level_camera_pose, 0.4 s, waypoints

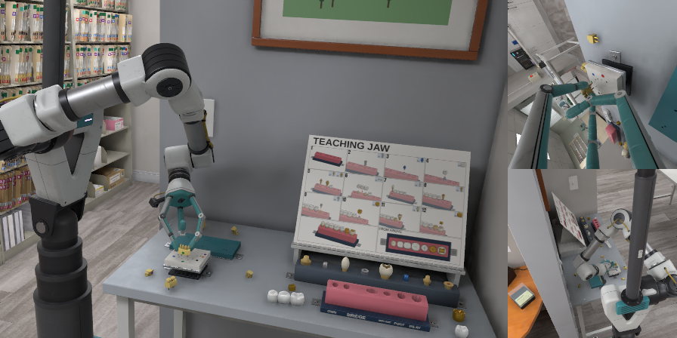R -143 513 1016, 18 55 -82, 79 41 45, 36, tips 0 -16 200, -34 -20 146, -14 9 201. Camera 579, 2 28 96, 100 -6 0
R464628504518555418579541545036t500500500i500500500m500500500

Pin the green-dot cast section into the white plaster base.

R464629504522551417578542547021t500503499m504496498
